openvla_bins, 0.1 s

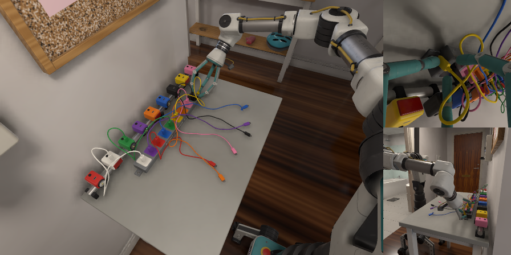R 26 -158 946, -49 83 26, -21 18 -96, 27, tips 0 -19 200, 20 10 200, -16 9 199. Base. Camera 681, -4 -62 -79

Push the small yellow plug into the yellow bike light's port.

128 128 128 128 128 128 18 128 127 127 127 128 128 128 128 128 128 128 128
